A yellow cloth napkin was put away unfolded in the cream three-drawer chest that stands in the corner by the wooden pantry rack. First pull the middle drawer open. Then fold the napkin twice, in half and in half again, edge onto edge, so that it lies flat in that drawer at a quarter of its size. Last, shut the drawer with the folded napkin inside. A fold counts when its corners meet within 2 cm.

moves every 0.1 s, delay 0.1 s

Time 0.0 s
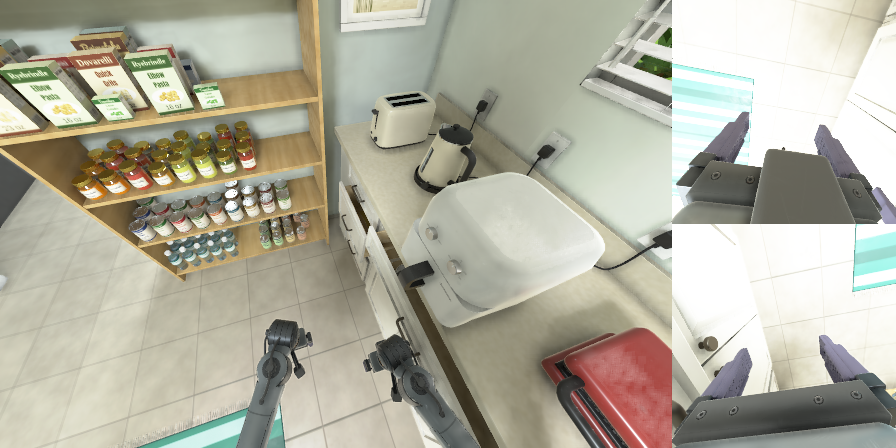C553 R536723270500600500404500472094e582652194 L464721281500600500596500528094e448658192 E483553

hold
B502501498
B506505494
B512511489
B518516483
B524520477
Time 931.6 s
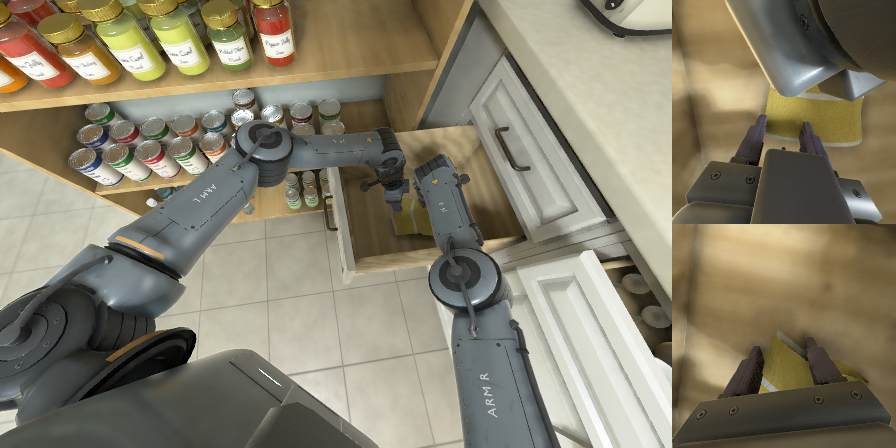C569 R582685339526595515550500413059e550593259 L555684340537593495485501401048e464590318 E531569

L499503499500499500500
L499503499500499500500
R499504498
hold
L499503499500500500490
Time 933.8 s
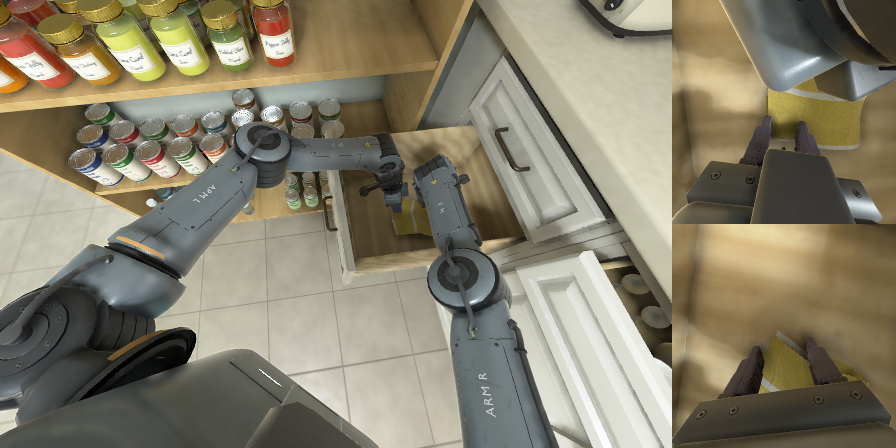C569 R582685339526595515550500413059e549593259 L554685338538592495487500401026e464590318 E531569

L498503499500500500497
hold
L498503499500501501500
L498503499500501501508
hold
hold
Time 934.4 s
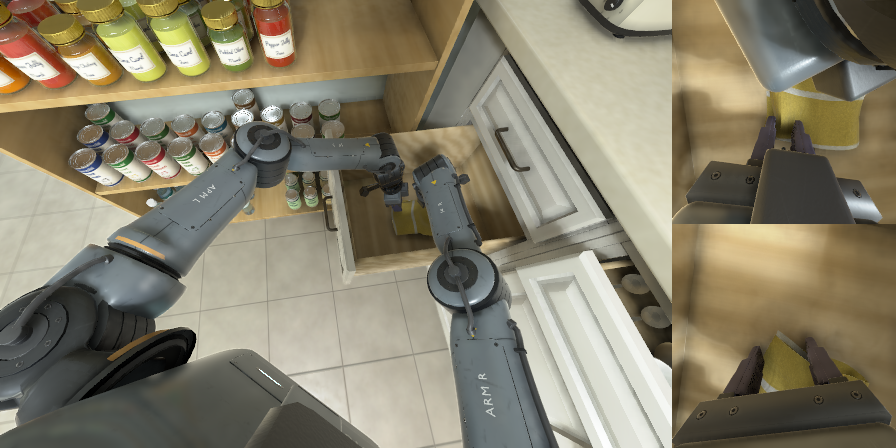C569 R582685339526595515550500413059e549593259 L554685338538593495487500401024e464590318 E531569

L498503498
L498504496
L498504495
L498504495
L498504495
hold
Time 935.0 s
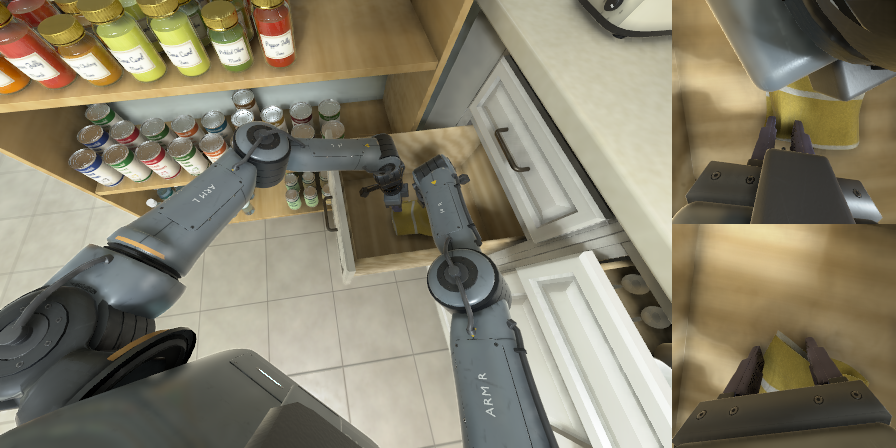C569 R582685339526595515550500413059e549593259 L554685338538593496487501401024e463590318 E531569

hold
hold
L498503497500500501522
hold
L498503499
L498503502
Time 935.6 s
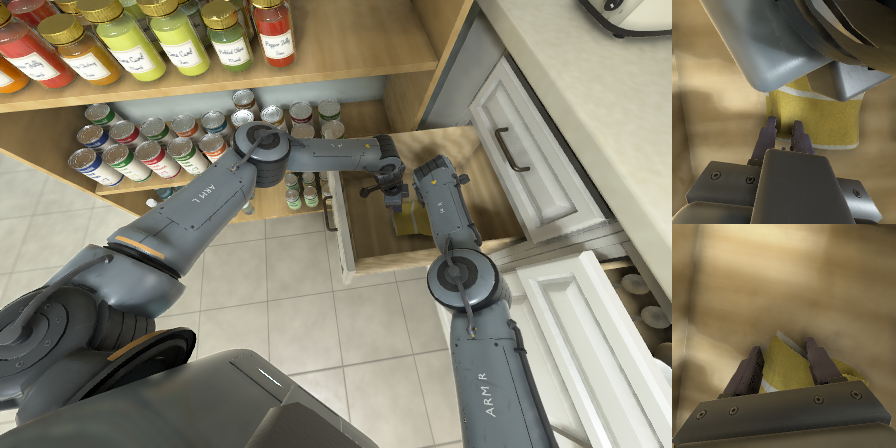C569 R582685339526595515550500413059e549593259 L554685337537593496487501401024e463590318 E531569

L498503504
L498503503
L498503502500499500500
L498502502500497500500
L497502501500494500500
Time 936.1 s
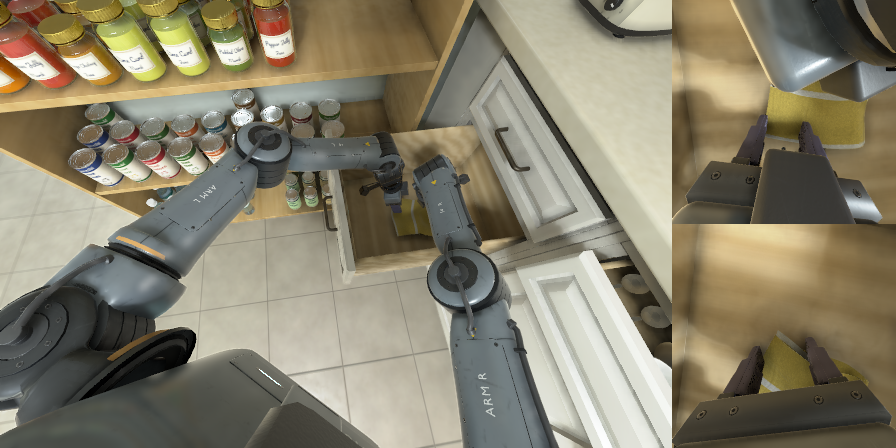C569 R582685339526595515550500413059e549593259 L554685340538593496490500400046e464590318 E531569

L497503500500491500500
L496503500500490500500
L496502500500490501500
L497502500500492501500
L498502499500494500500
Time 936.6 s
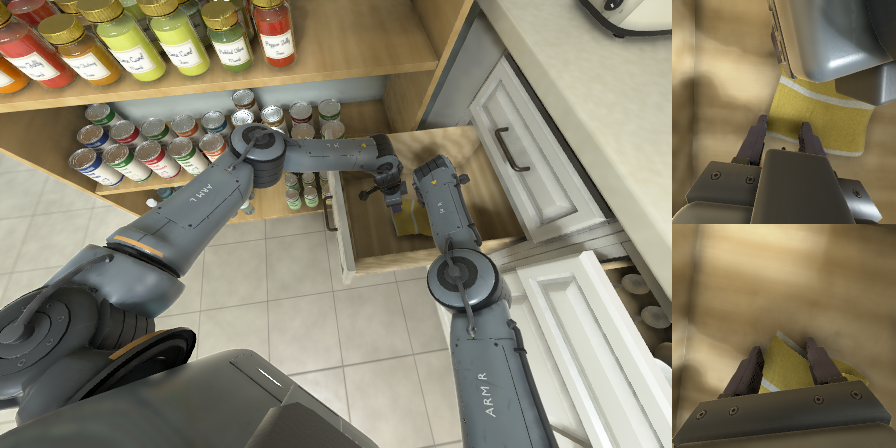C569 R582685339526595515550500413059e549593259 L553685340537593502506500400046e461591319 E531569

L498502499501496500500
hold
hold
L499500499
L499496499
L499492499
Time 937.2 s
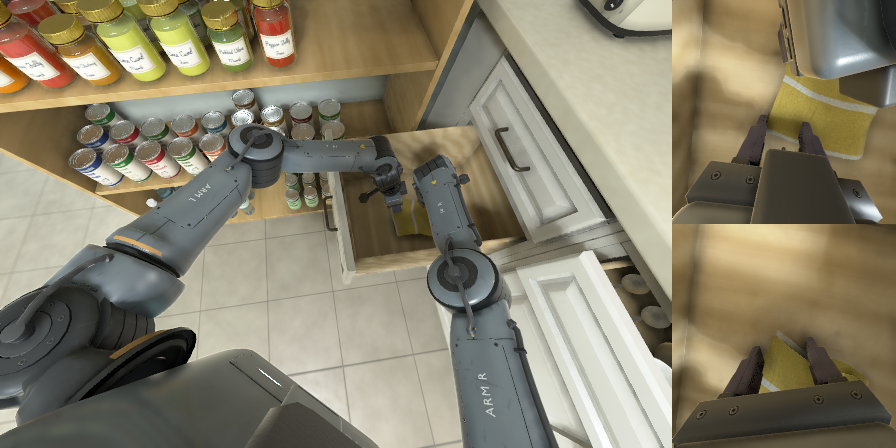C569 R582685339526595515550500413059e549593259 L553684340537593504510501400046e460591320 E531569

R499504498500500500500 L500490500500500500460
R499504498501500500500e502502499 L501492500499500501460
R499504497e505501499 L502495501499500502460
R499507495501501501497e517498497 L503498502500500503500
R499504497503500502490e531496495 L504500502500500504500
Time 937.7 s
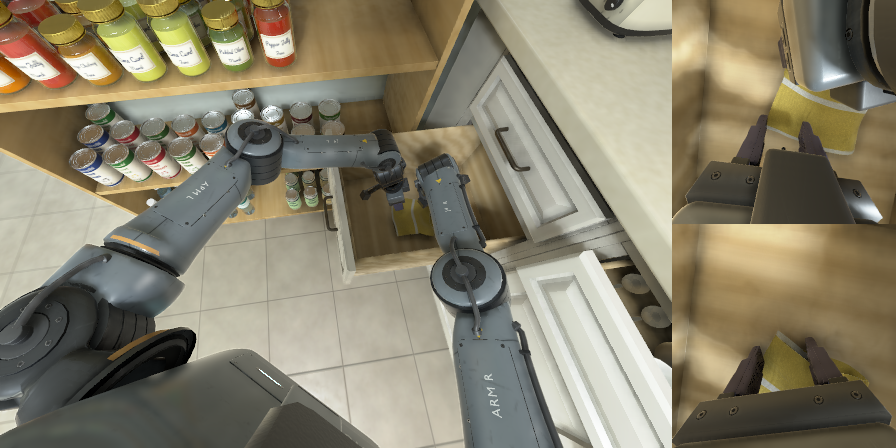C569 R582685339527595517549501413059e553592259 L553680341536593504510500400044e462589319 E531569

R499503497503500503490e531497491 L505501501499499504464
R499503498504500503490 L505502500499499504500
R499503499504500502500 L503502502499500504500
R498502500504500503510 L503501503499500504500
L503502503500499503500
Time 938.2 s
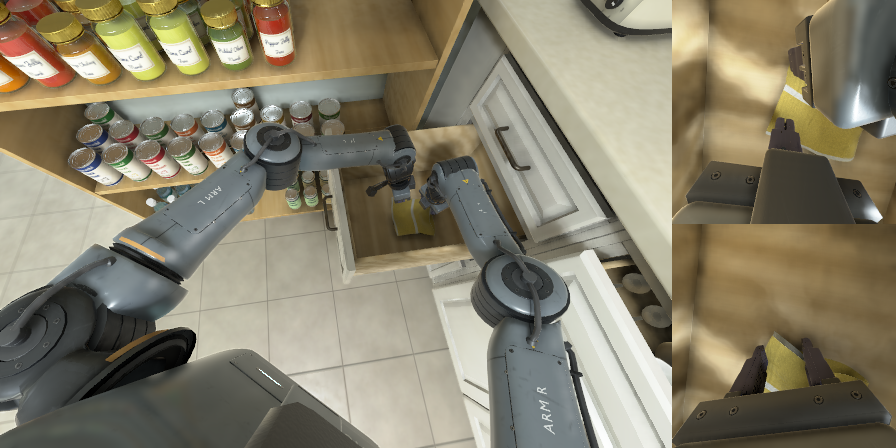C569 R582684338524595522549508413049e567589255 L556680342529596502510499401000e473588314 E531569

R498502500502500502500 L502505501500499502500
R498503499502500501500 L500508500
L500510499
R499503499 L499510499
L498509500
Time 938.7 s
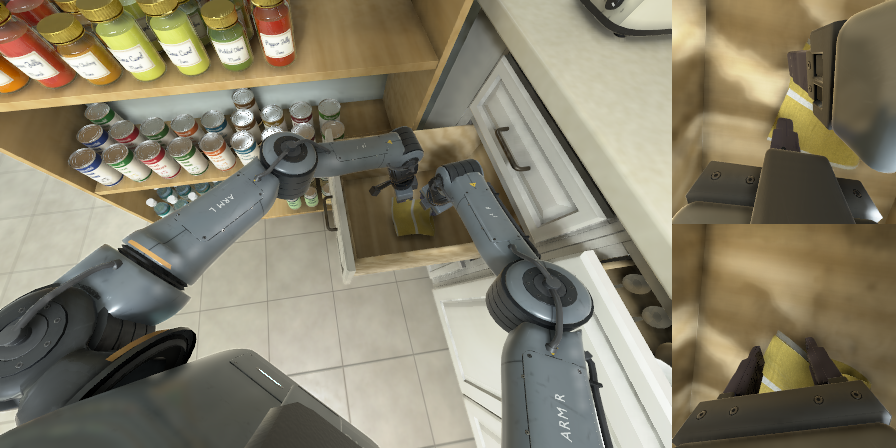C569 R582684339522594524549511413058e569589254 L557684343526596502511499401000e477590311 E531569

L497505500
L495503499500500501500
L493503500
L492503500500500501500
L493503500
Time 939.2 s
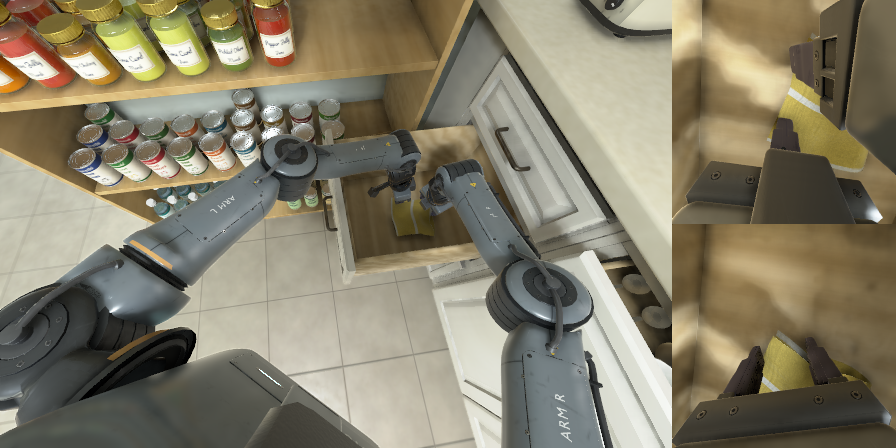C569 R582684339522595524549511413058e569589254 L556685343526597502511499401000e475590312 E531569

L494503499500500501500
hold
L497503499500500501500
hold
hold
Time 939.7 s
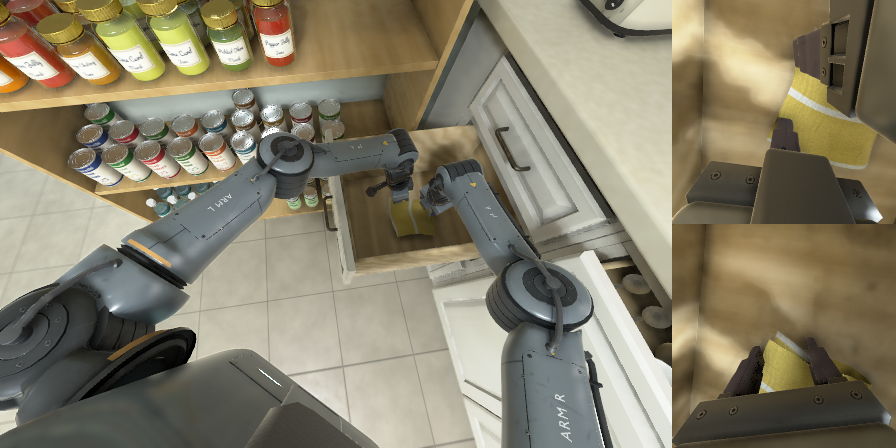C569 R582684339522595524549511413058e569589254 L555685343525597502511500401000e475590312 E531569

L499503499
L501503499500500500500
L503503499500500499500
L506503499
L507503498500500498500
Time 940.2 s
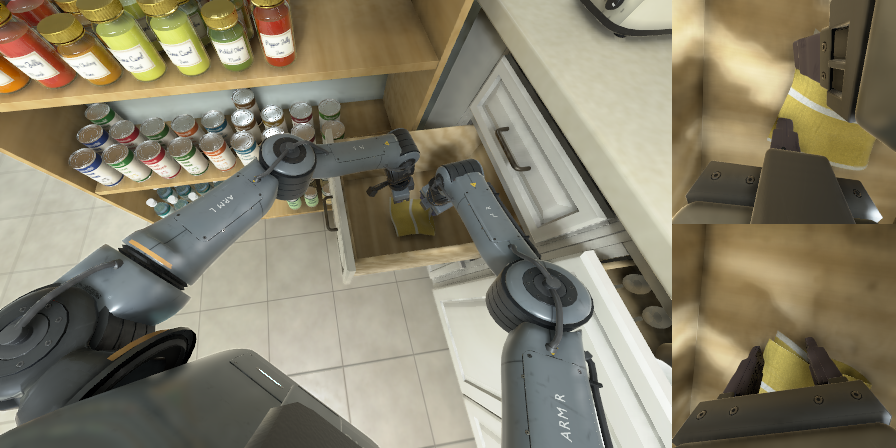C569 R582684339522594524549511413059e569589254 L556685344525597502511499401000e477590311 E531569

L507503498
L506503499500500499500
L507503498500501498500
L506503498
L504503498500500499500
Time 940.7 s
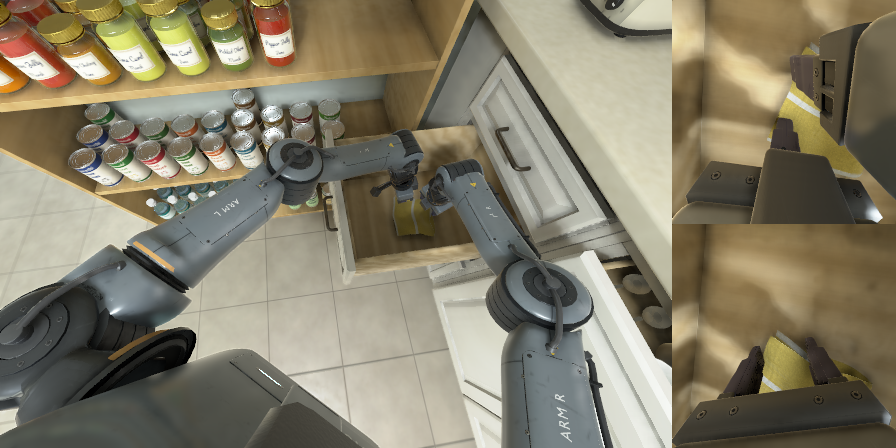C569 R582684339522594524549511413059e569589254 L559685344528596502511499401000e479591309 E531569

hold
hold
L500503498
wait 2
L498503498
L496503497
L493503497500500501500
